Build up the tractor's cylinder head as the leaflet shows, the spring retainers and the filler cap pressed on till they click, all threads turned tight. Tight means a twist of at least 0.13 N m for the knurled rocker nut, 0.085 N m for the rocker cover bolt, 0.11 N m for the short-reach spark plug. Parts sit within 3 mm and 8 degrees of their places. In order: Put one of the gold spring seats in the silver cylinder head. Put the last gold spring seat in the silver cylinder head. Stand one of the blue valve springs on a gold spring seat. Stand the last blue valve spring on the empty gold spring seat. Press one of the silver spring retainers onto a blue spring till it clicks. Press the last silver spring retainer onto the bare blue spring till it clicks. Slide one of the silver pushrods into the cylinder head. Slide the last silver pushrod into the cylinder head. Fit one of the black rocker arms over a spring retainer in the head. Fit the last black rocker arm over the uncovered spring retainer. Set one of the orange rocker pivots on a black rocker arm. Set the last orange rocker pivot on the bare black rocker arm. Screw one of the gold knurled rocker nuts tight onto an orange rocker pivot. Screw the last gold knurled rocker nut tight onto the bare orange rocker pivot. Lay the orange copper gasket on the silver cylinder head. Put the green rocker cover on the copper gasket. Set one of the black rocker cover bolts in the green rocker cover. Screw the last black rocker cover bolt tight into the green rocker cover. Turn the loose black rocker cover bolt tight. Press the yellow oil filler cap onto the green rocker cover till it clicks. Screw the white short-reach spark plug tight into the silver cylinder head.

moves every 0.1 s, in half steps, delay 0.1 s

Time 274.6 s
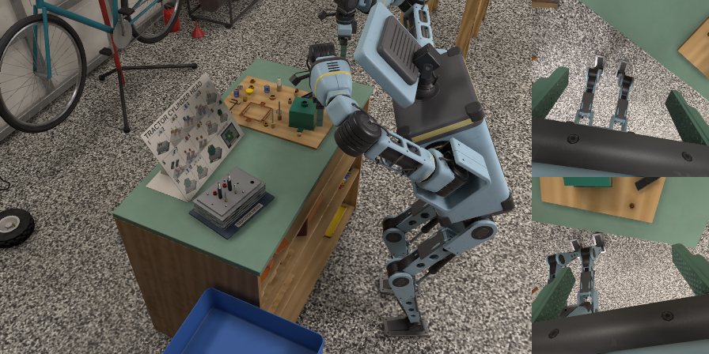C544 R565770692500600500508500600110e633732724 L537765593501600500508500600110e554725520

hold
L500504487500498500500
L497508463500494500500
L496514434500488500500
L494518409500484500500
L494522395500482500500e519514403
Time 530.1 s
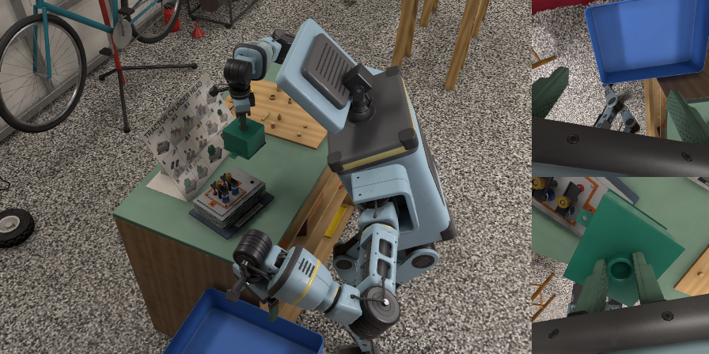C544 R469776590500600500484500599029e503739653 L486786431500600500435500576110e552764409

R446466413500508500500e477462403
R448478418499508502500e476482405
R451500424499508502500e479498413
R466534449e482516445
R481560474500502500500e485530480
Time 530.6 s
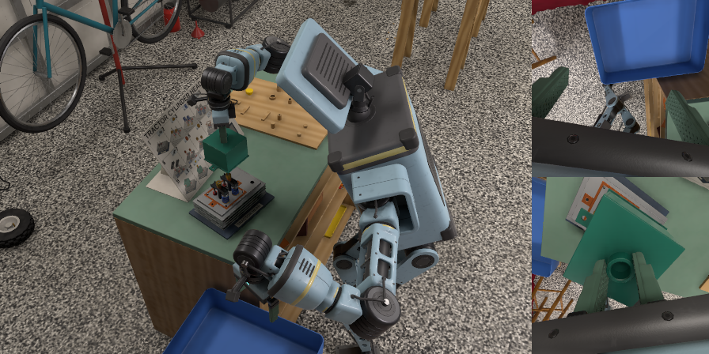C544 R457771570500600500491500600029e498734632 L486786431500600500435500576110e552764409

R491578491e488538503
R498586499e488542512
R499586502e490540517
R500576500
R502562501
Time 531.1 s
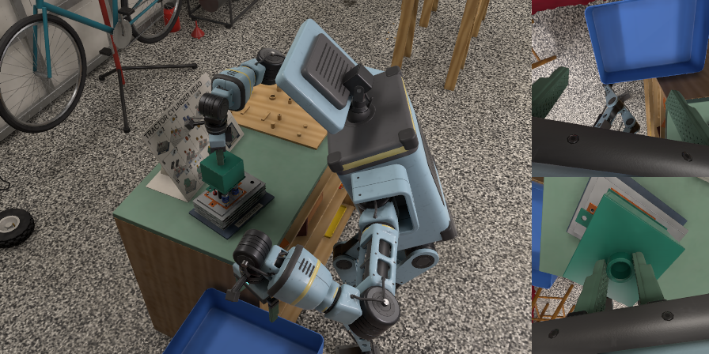C544 R454793566500600500492500600029e494745632 L486786431500600500435500576110e552764409

R502544501
R500520500
R500506500
hold
hold
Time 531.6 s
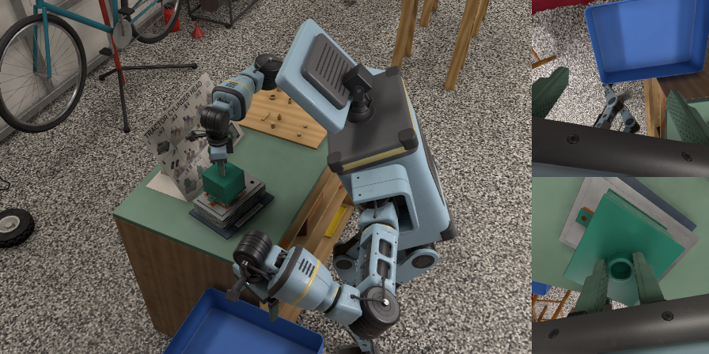C544 R454801566500600500492500600029e493749632 L486786431500600500435500576110e552764409

R500506500
R500514500
R500518500
R500514500
R501514498
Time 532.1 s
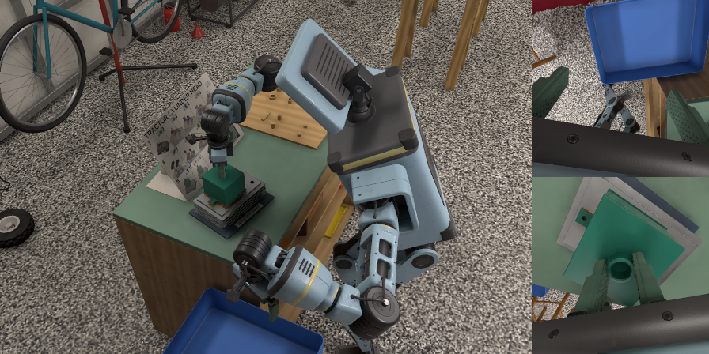C544 R454805566500600500492500600029e493750632 L486786431500600500435500576110e552764409

R501512498
hold
hold
R500504500500500500510
hold
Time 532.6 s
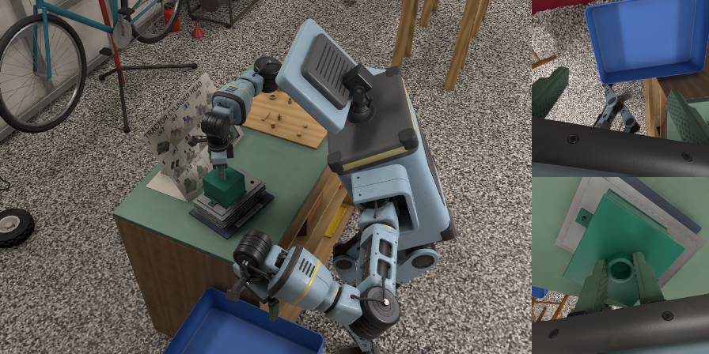C544 R454806566500600500492500600030e493751632 L486786431500600500435500576110e552764409

hold
hold
R500488500
R500468500
R504456511500498500483e508472511
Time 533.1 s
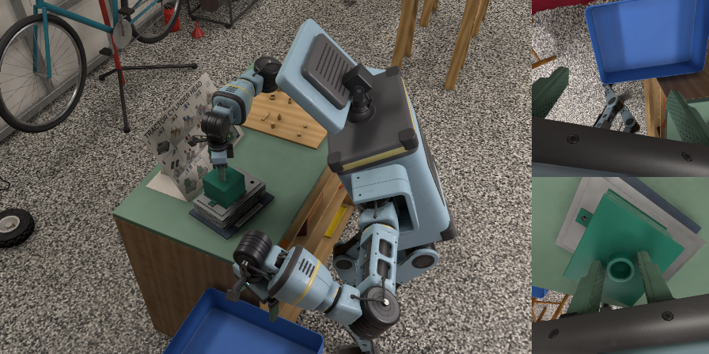C544 R454805566500600500492500600039e493751632 L486786431500600500435500576110e552764409

R511462527500494500500
R522478552500488500500
R532496577500484500500
R538508593500482500500
R541512601500480500500e540508598
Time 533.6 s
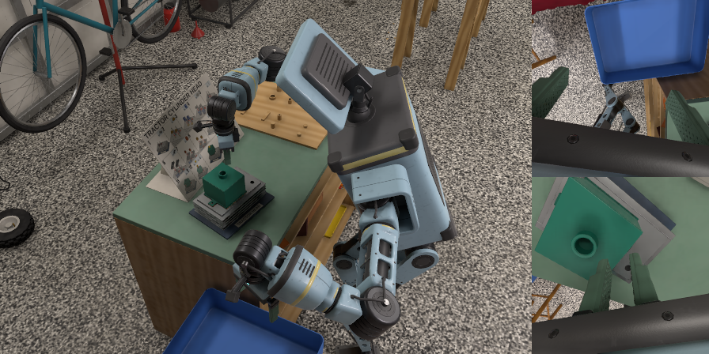C544 R460799579500600500482500598022e497748643 L486786431500600500435500576110e552764409

R541512601500478500500e549506598
R541510601501478498500e555510594
R542512599501478498500e559516587
R541512601501478498500e565516583
R543514602501478498500e571518580
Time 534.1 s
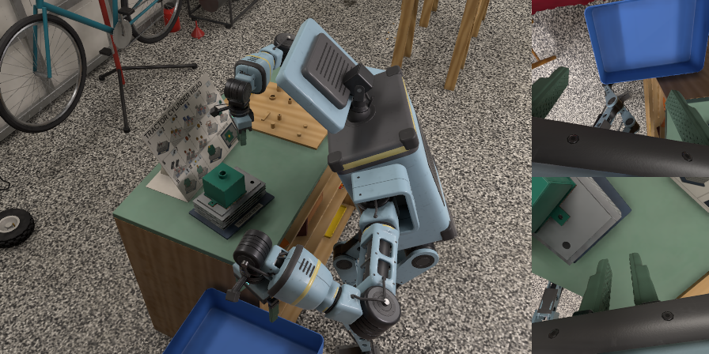C544 R472803608500600500461500592022e514751673 L486786431500600500435500576110e552764409

R541512601500478500500e576520573
R541512601500478500500e582522569
R542514599501480498500e586518562
R542518599501480498500
R540516598500478500500
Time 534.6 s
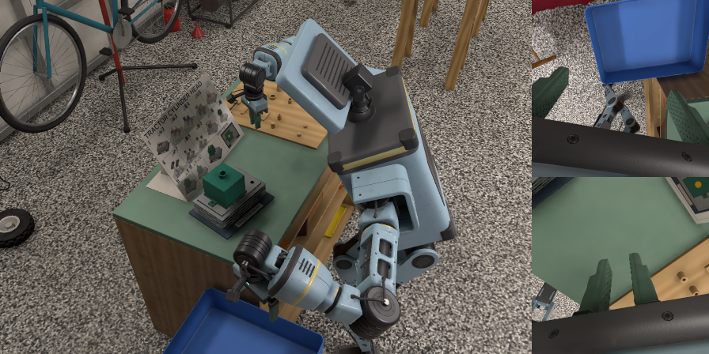C544 R482806633500600499445500584022e532756689 L486786431500600500435500576110e552764409

R541518601500478500500
R541520601502478501500
R542522599503478499500
R540524598501478498500
R542526599500480500500
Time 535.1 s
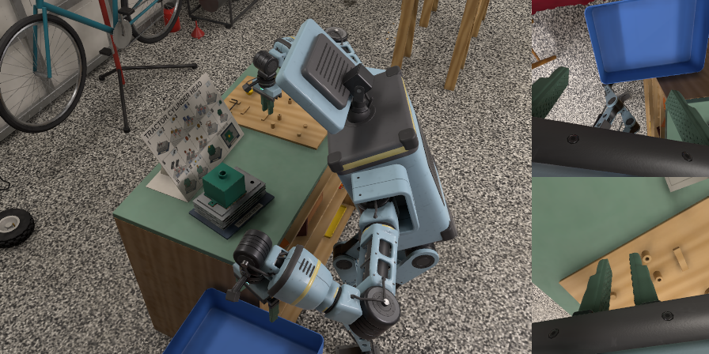C544 R493811659500600500429500571022e557762699 L486786431500600500435500576110e552764409

R542526599500480500500
R540526598502478501500
R540528598502478501500
R539528596500478500500
R540530598500478500500e554512497
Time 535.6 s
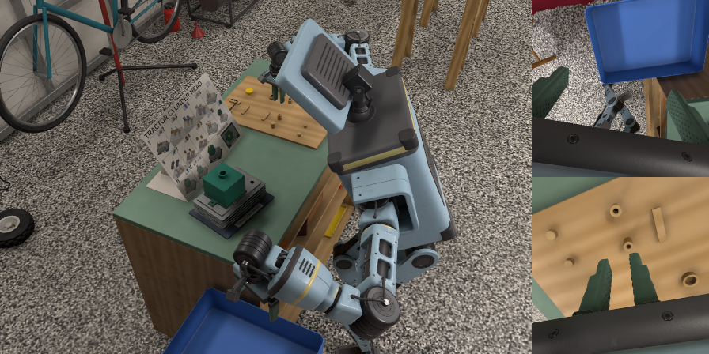C544 R504818686500600500417500556022e579766700 L486786431500600500435500576110e552764409

R540530598500478500500e546514495
R541528596502480501500e539510496
R540526598502480501500e531504495
R540530598502478501500e521504497
R539530591500480500500
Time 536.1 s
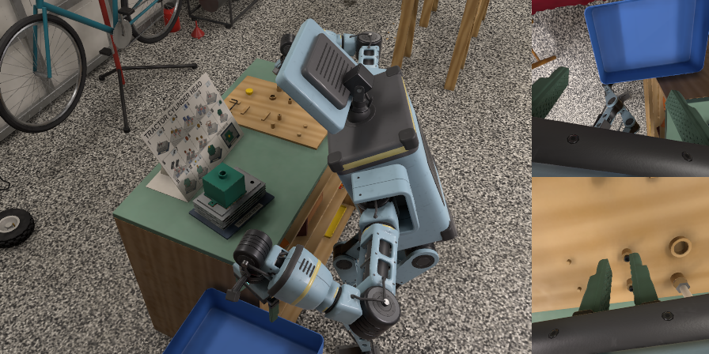C544 R515826712500600499408500539022e591768699 L486786431500600500435500576110e552764409

R534524582500482500500
R524524562502486501500
R514526535503492499500
R505522513
R501512503
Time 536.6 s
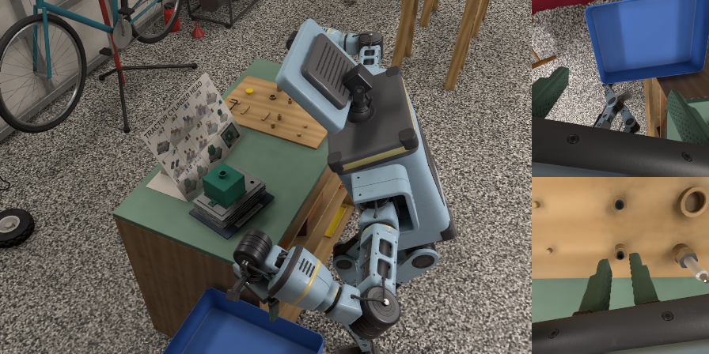C544 R522833729500600500404500527022e593768698 L486786431500600500435500576110e552764409

hold
hold
hold
R500512500
R500524500
R500528500
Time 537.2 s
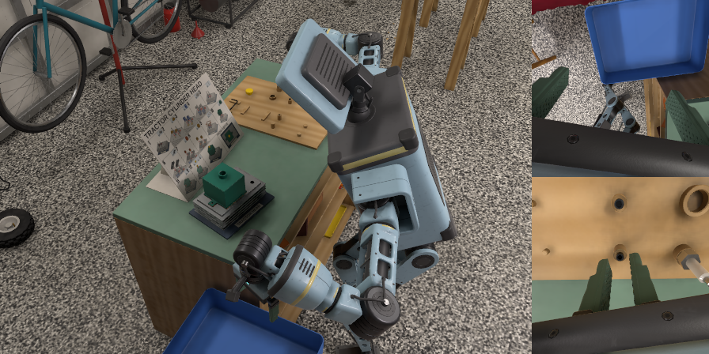C544 R522835729500600500404500527022e592768699 L486786431500600500435500576110e552764409

R500524500
R498514499
hold
hold
R500500500500498500478
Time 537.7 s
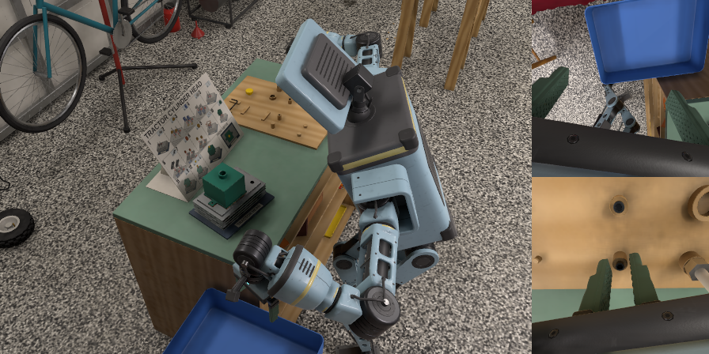C544 R522840729500600500404500527022e591768699 L486786431500600500435500576110e552764409

hold
hold
hold
hold
hold
R500476500
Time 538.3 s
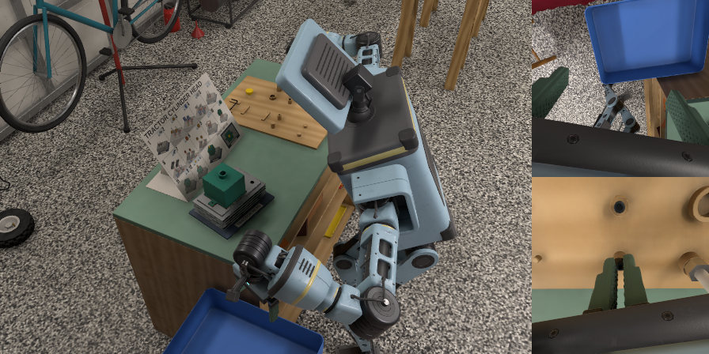C544 R522840729500600500403500526009e591768699 L486786431500600500435500576110e552764409

R499454497e509504500
R494450484500494500500e510506498
R487456467500486500500
R475464444500476500500
R465470424500468500500
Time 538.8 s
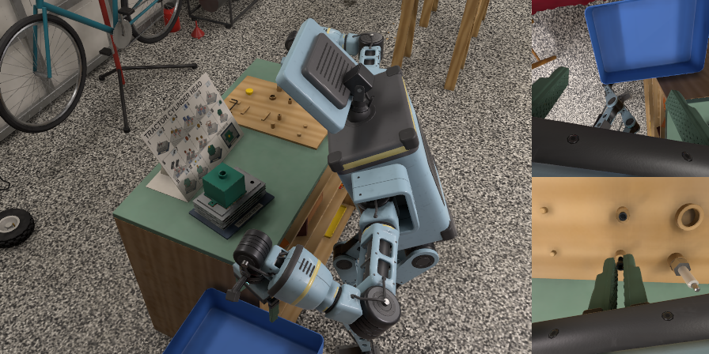C544 R519828722500600500401500517009e593769698 L486786431500600500435500576110e552764409

R460474411500464500500
R459472408498462499500
R459472408498462499500
R459474408498462499500
R459474408500462500500
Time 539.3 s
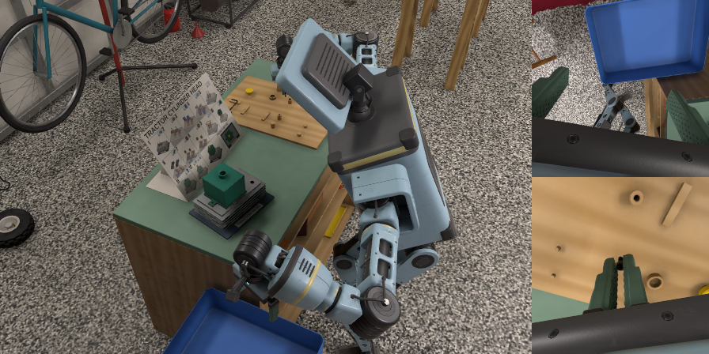C544 R509822700500600500401500485009e588767699 L486786431500600500435500576110e552764409

R461472409500462500500
R459472408499462502500
R458472410497462501500
R459472408498462499500
R459472408500462500500
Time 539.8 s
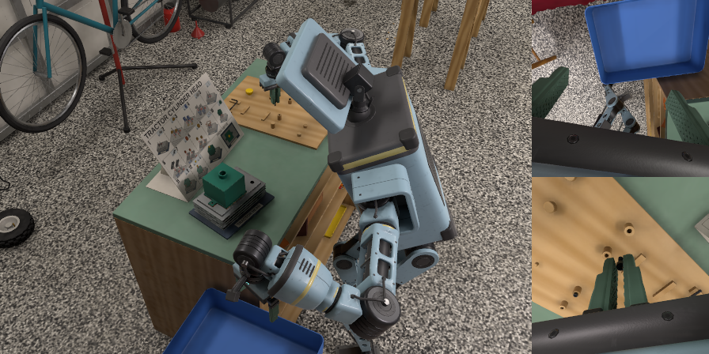C544 R497814673500600500414500449009e569765700 L486786431500600500435500576110e552764409

R459474408500462500500e418484491
R459474408500462500500e417476488
R459476408500462500500
R460478411500464500500
R458478410497464501500
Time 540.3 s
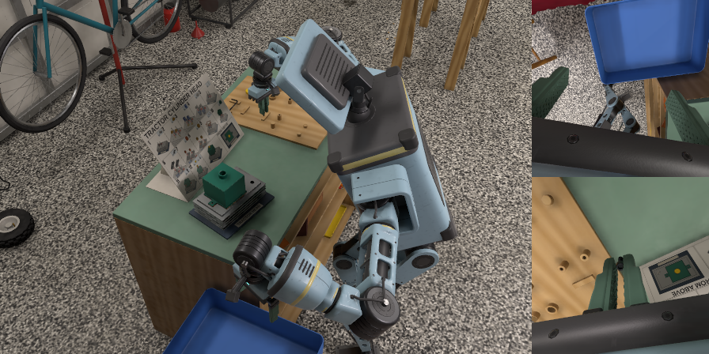C544 R486807648500600501437501422009e547759696 L486786431500600500435500576110e552764409

R459480408497462501500
R459480408500462500500
R459482408500462500500e416478448
R460484406500462500500e421478443
R459484408499462502500e425482438
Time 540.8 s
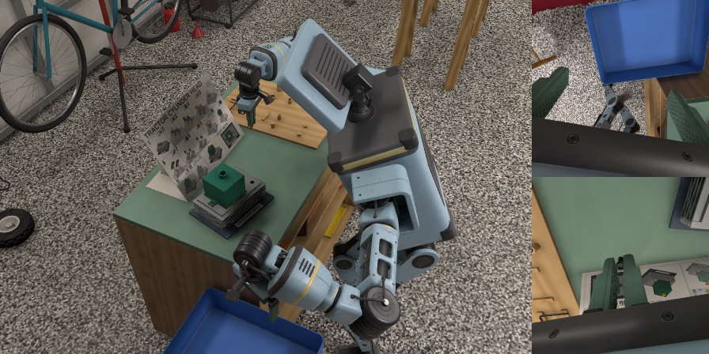C544 R477802626500600500465500406009e528755686 L486786431500600500435500576110e552764409

R459486408500462500500e428484433
R459486408500462500500
R459486408499462502500
R461488409499462502500
R461488409499462502500
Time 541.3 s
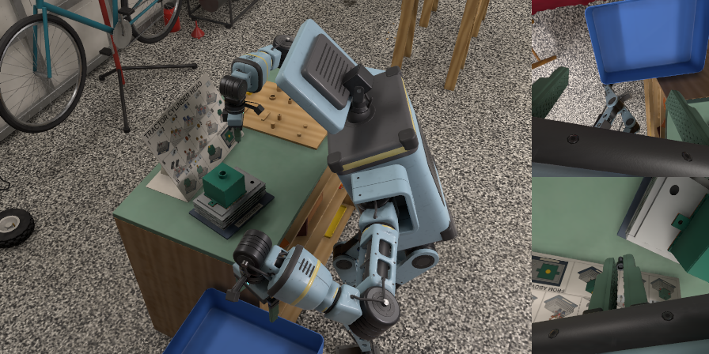C544 R465799601500600500500500400009e509751668 L486786431500600500435500576110e552764409

R460488411500462500500e454486414
R458488410500462500500
R459488408497462501500
R461490409497462501500
R460488411499462502500
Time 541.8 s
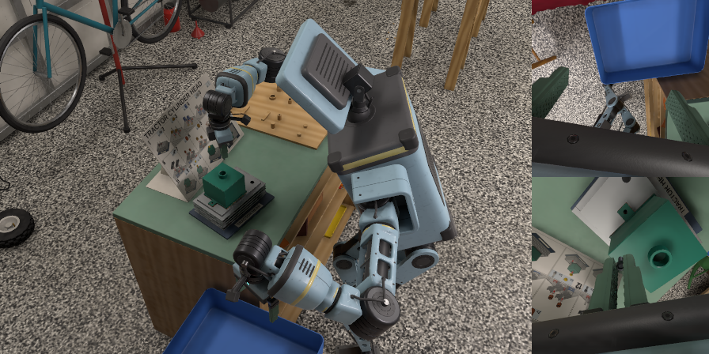C544 R454795574501600500539499408009e495750639 L486786431500600500435500576110e552764409

R460488411502464501500e483492395
R463490414500466500500e489492396
R470500433499472502500e494500418
R479520455499480502500e497510446
R487548476499490502500
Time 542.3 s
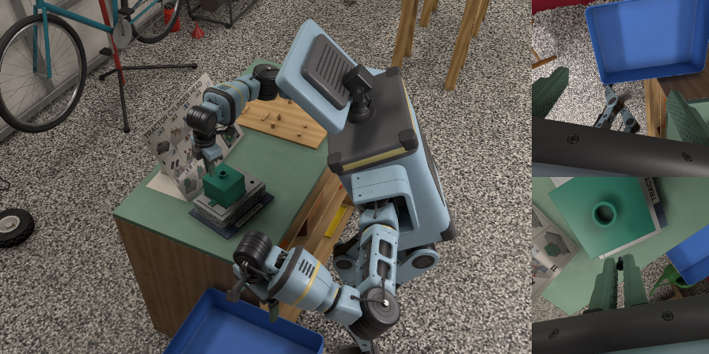C544 R445795555500600500563500422009e492749615 L486786431500600500435500576110e552764409

R494580493
R498596499
R499596502
R499578502e497536505
R500552500
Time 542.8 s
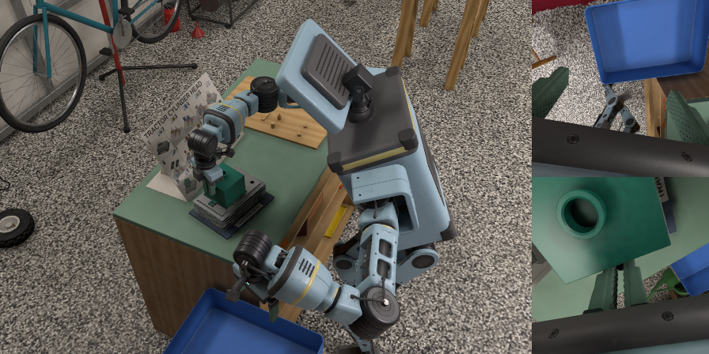C544 R444817554500600500564500423009e490761616 L486786431500600500435500576110e552764409

R500526500
hold
hold
R502500501
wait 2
R500508500
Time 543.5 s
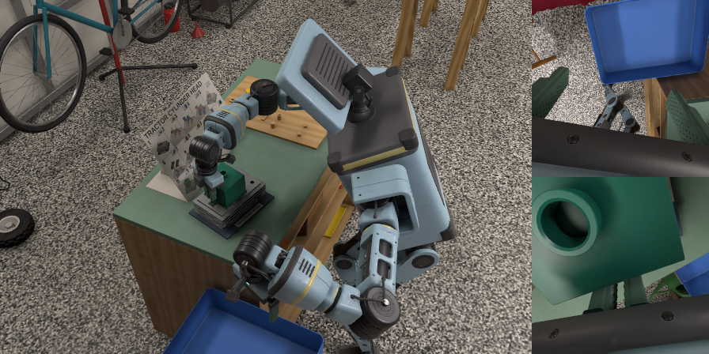C544 R444821554500600500564500423009e490763616 L486786431500600500435500576110e552764409

R500518500
R500522500
R500520500
R500512500
hold
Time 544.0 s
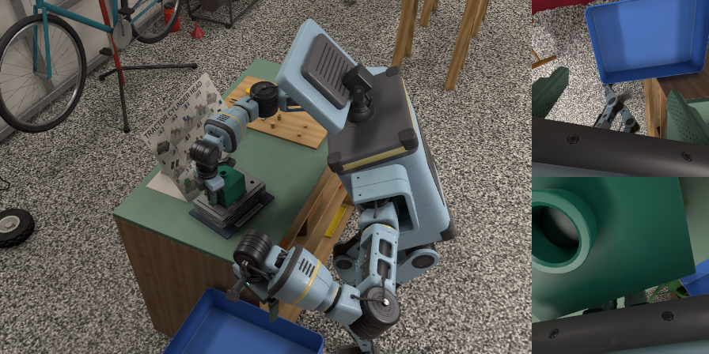C544 R444825554500600500564500423009e490765616 L486786431500600500435500576110e552764409

hold
R500502500500500500510
R500502500500500500507
hold
hold
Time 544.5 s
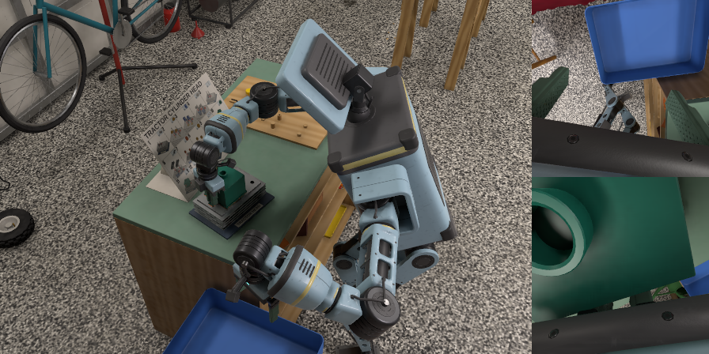C544 R444825554500600500564500423016e490765615 L486786431500600500435500576110e552764409

R499488502
R500466500
R502436501
R502414501e504452502
R501402503e505444498
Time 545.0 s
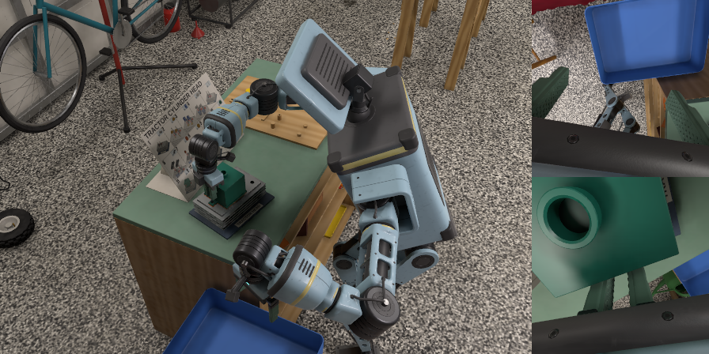C544 R444816554500600500564500423016e490762616 L486786431500600500435500576110e552764409

R503404504e507450499
R508428515500504500506e505462513
R516458536500512500500
R526484563500520500500
R535502585500526500500
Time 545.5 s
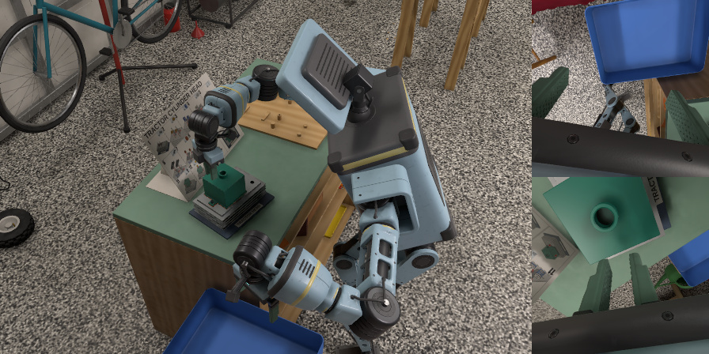C544 R447798559500600500559500419022e492751620 L486786431500600500435500576110e552764409

R542510595500528500500e518502608
R543512597501530498500e527502608
R544514600499532497500e533502604
R542514599499530497500
R542512599500530500500
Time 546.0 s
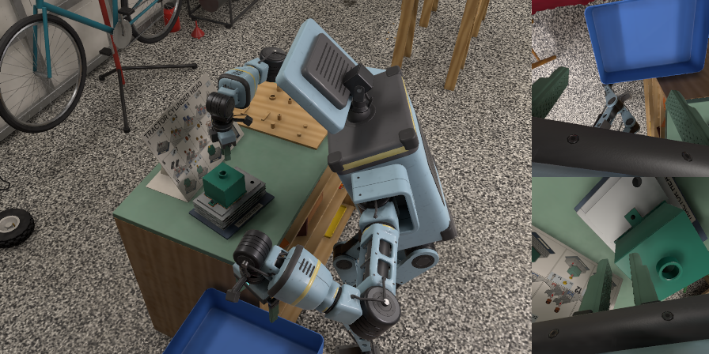C544 R458800585500600500535500406022e498751648 L486786431500600500435500576110e552764409

R544512600500532500500
R545514598501530498500
R543514597501530498500e562506580
R541514596501530498500e568504576
R543514597501530498500
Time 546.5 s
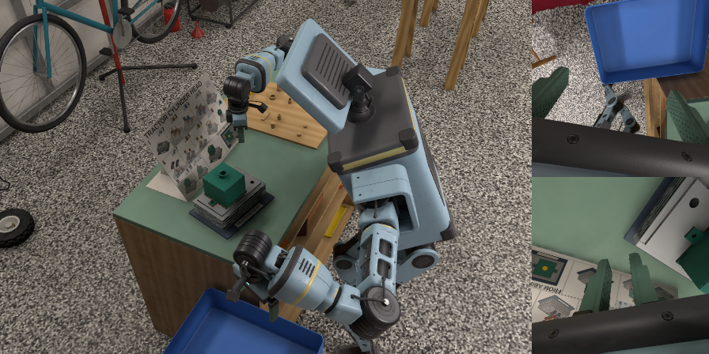C544 R470804611500600500507500400022e512754672 L486786431500600500435500576110e552764409

R542516599500530500500
R542518599500530500500
R543520597501530498500
R543522597501530498500
R541522596500530500500e592512543
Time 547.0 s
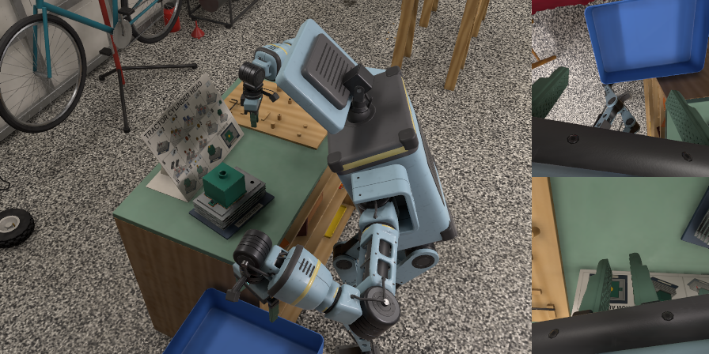C544 R481808638500600500479500402022e534759690 L486786431500600500435500576110e552764409

R541524596500530500500
R542526595500530500500
R544528595501530498500
R542526595503528499500
R541528596503528499500
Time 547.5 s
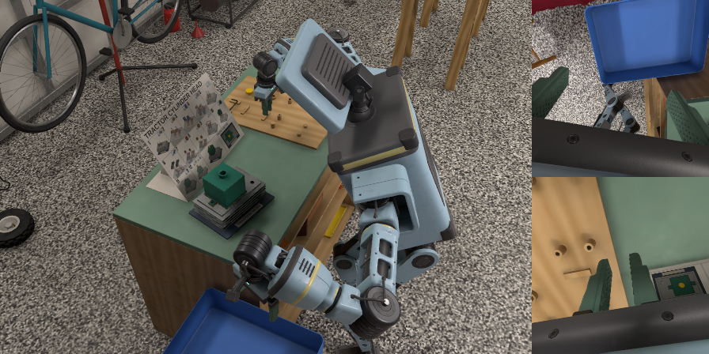C544 R493815663500600499452500412022e559763699 L486786431500600500435500576110e552764409

R541528596500530500500
R542530595500530500500
R542530595500530500500
R540528594500530500500
R541528596500530500500e550510497
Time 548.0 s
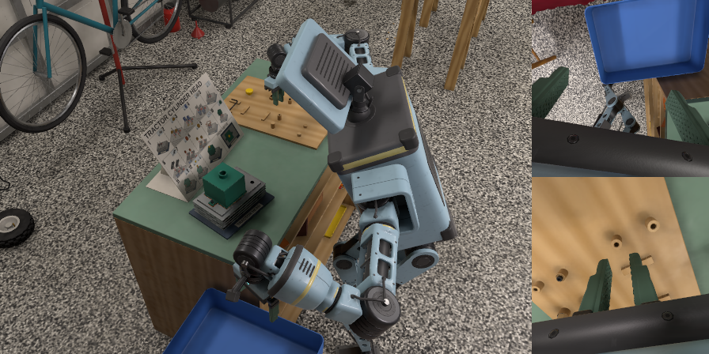C544 R504823689500600499430500429022e579766700 L486786431500600500435500576110e552764409

R542530595502528501500e544512496
R540528589502528501500
R533524580500526500500
R526526558501518498500
R513528533503510499500
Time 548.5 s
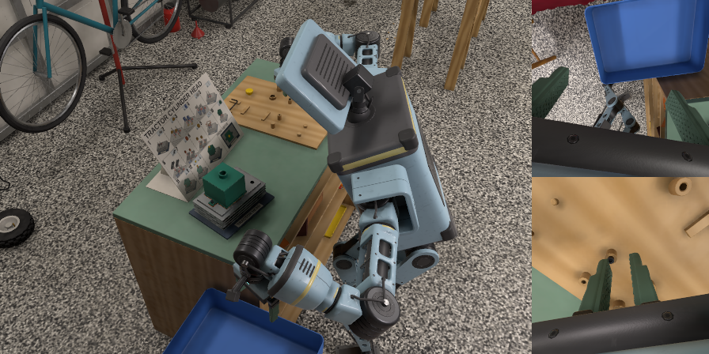C544 R514830713500600499414500448022e589767699 L486786431500600500435500576110e552764409

R507522514
R502510505
R500502500
hold
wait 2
R501512498
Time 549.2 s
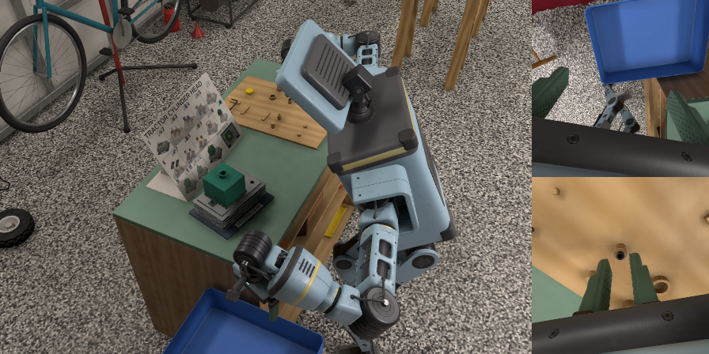C544 R515834715500600500413500451022e590767699 L486786431500600500435500576110e552764409

R501524498
R500530500
R498524499
R500514500
R500506500
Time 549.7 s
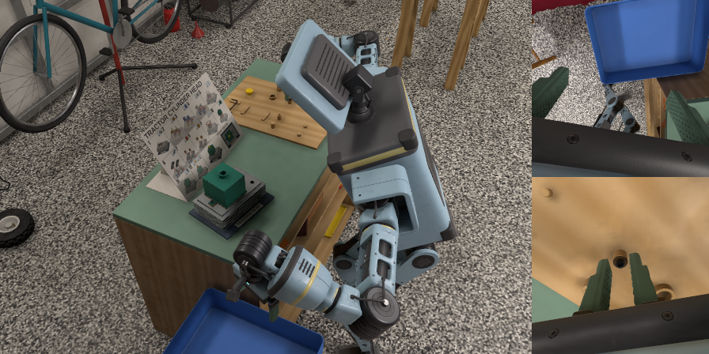C544 R515839715500600500413500451022e589767699 L486786431500600500435500576110e552764409

hold
R500500500500500500478
hold
hold
hold
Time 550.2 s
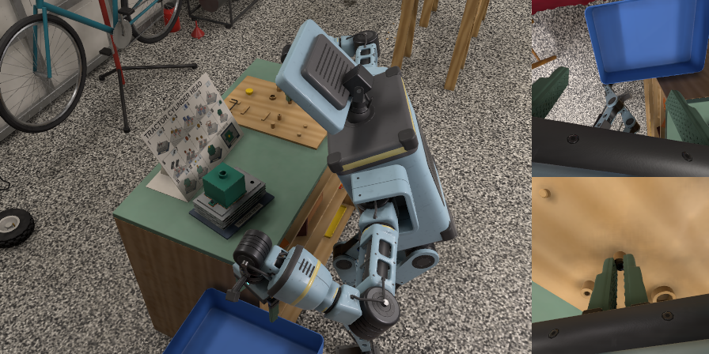C544 R515840715500600500413500451009e589767699 L486786431500600500435500576110e552764409

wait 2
R500478500
R499456497
R494450484499504502500e506504501
R488458468498508499500e500506500
R478466443498514499500
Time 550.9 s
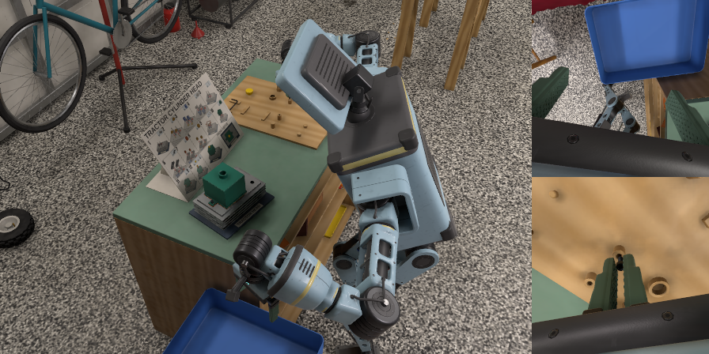C544 R515833714500600500413500451009e590767699 L486786431500600500435500576110e552764409

R471474420500520500500
R466476407500524500500
R464476402500524500500
R463476403498524499500
R463476403498526499500
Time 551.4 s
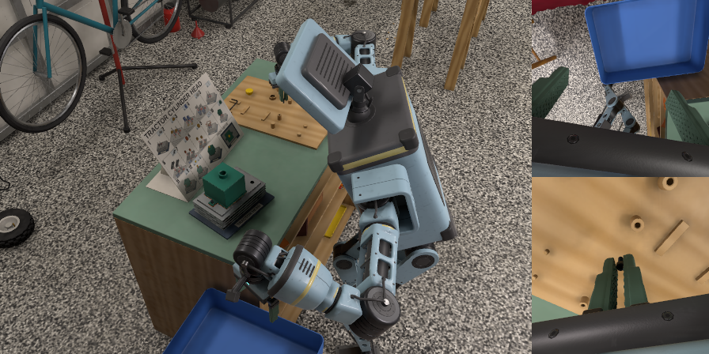C544 R507825693500600501405500468009e584767700 L486786431500600500435500576110e552764409

R464476402498526499500
R464476402500526500500
R463476403500526500500
R462476401500526500500
R463476403498524499500e415482489
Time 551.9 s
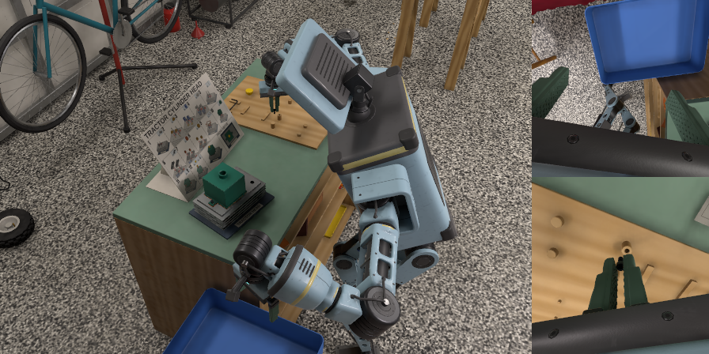C544 R498819667500600500400500491009e567765700 L486786431500600500435500576110e552764409

R464474402498524499500
R463472403500526500500
R466476402500526500500
R464476402499526502500
R464476402499526502500e411476454
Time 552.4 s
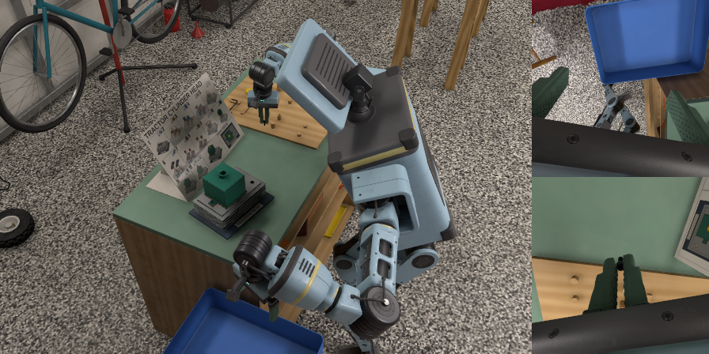C544 R488812641500600501401500514009e543761695 L486786431500600500435500576110e552764409

R463476403498524499500e415474449
R463474403498524499500e417476441
R464474402500526500500e419478433
R463476403499526502500e427478430
R464476402499524502500e430478423
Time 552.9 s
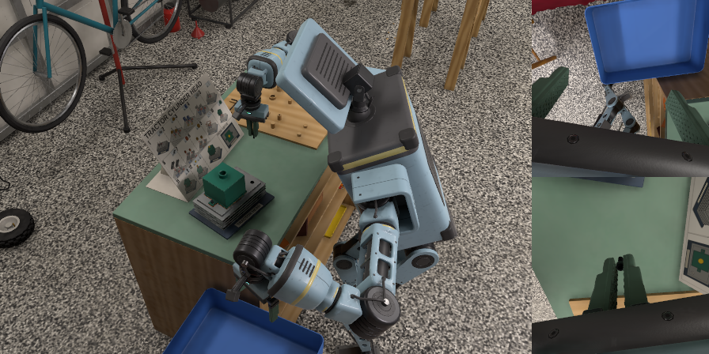C544 R477805612500600500408500539009e516753676 L486786431500600500435500576110e552764409

R464476402500524500500e436476419
R464476402500524500500
R464476406499524502500
R470480418499522502500
R476482434500518500500
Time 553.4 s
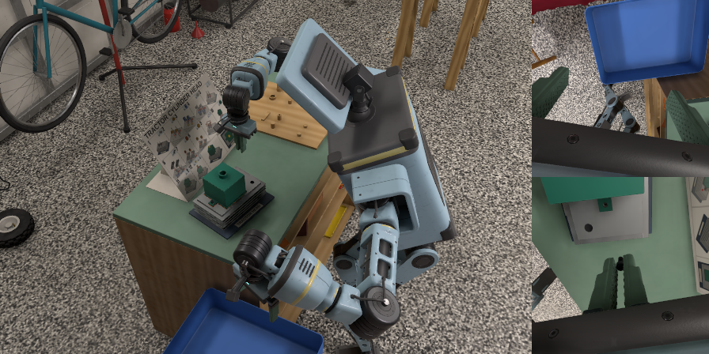C544 R469799588500600500418500557009e503749657 L486786431500600500435500576110e552764409

R485494457498512499500
R491512476
R497540492499502502500e495512496
R498564499e496522503
R499582502
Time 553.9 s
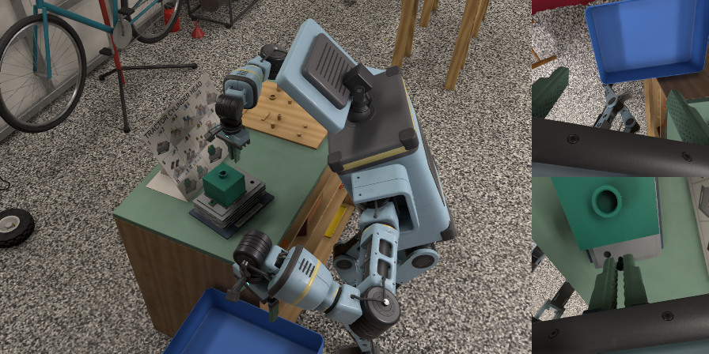C544 R465802578500600500424500565009e498750648 L486786431500600500435500576110e552764409

R500588500
R500574500
R500550500
R500524500
hold
